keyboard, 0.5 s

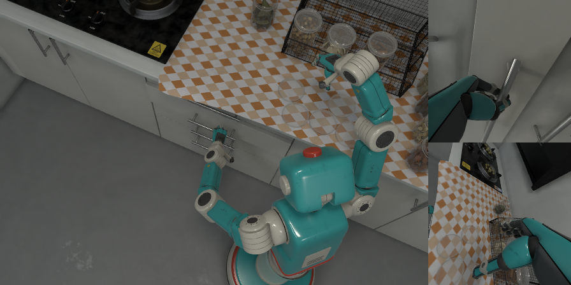R 297 866 548, 0 100 0, -35 0 94, 63, tips 10 -8 81, 14 69 82, 3 70 83, -8 70 80, -19 69 68. L 55 1389 612, -13 83 54, -37 47 -80, 0, tips 11 -27 81, 14 -35 83, 6 -35 83, -8 -40 81, -17 -30 71. Camera 1417, 2 92 38, 100 -2 0

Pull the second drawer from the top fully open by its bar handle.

R> a2 r1 s2 L> a45 r1 s99 index 0 1 -1
